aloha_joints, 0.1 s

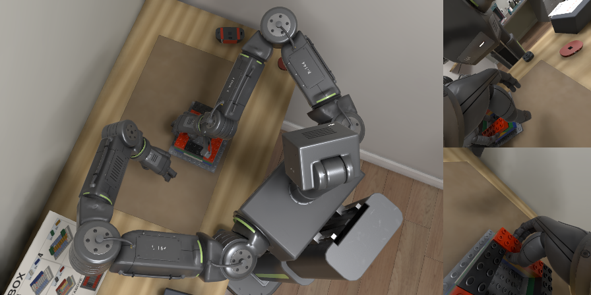R joints 103 20 -116 129 46 -70 103, 402 16 73, 0 0 -100, 94 33 0, 25, tips 13 19 104, 20 57 105, 5 57 105, -9 36 48, -18 35 43. L joints 118 43 -126 110 141 -81 -113, 365 165 138, 0 0 -100, 95 32 0, 51, tips 13 -7 104, 20 -71 106, 5 -71 105, -8 -34 55, -18 -33 50. Torso joints 657. Base. Camera 137 322 1346, 12 -27 -96, -73 -67 10
[2.059, 0.745, -2.200, 1.921, 2.461, -1.406, -1.971, 0.63, 0.013, -0.007, 0.104, 0.020, -0.071, 0.106, 0.005, -0.071, 0.105, -0.008, -0.034, 0.055, -0.018, -0.033, 0.050, 1.794, 0.348, -2.019, 2.251, 0.805, -1.219, 1.801, 0.32, 0.013, 0.019, 0.104, 0.020, 0.057, 0.105, 0.005, 0.057, 0.105, -0.009, 0.036, 0.048, -0.018, 0.035, 0.043, 0.657, 0.000, 0.000, 0.000]

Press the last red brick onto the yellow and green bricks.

[2.057, 0.743, -2.199, 1.913, 2.463, -1.410, -1.975, 0.63, 0.013, -0.007, 0.104, 0.020, -0.070, 0.106, 0.005, -0.071, 0.105, -0.008, -0.034, 0.056, -0.017, -0.033, 0.049, 1.758, 0.339, -2.041, 2.232, 0.762, -1.215, 1.812, 0.13, 0.019, 0.062, 0.082, 0.017, 0.036, 0.097, 0.004, 0.037, 0.095, -0.009, 0.036, 0.047, -0.018, 0.035, 0.044, 0.656, 0.000, 0.000, 0.000]
